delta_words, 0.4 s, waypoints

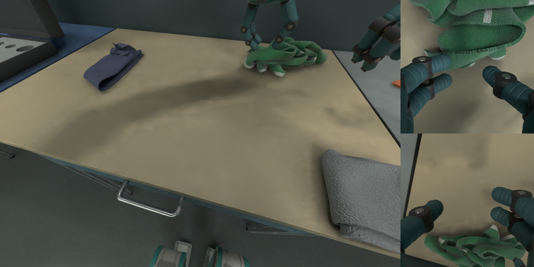R 313 103 241, 4 99 14, -98 7 -21, 49, tips 0 -34 145, 12 33 147, -12 33 146. L 170 139 395, 33 93 18, 78 -17 -60, 32, tips 0 25 145, 12 -24 147, -12 -24 147. Base. Head 15 54. Camera 372, 0 81 59, 100 0 0

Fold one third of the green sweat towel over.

R right 1 near 1 tipaway 0 open 1t500500500i500500500m500501500 L right 1 near 1 open 1t500500500i500500500m500500500 B522533499 E500500
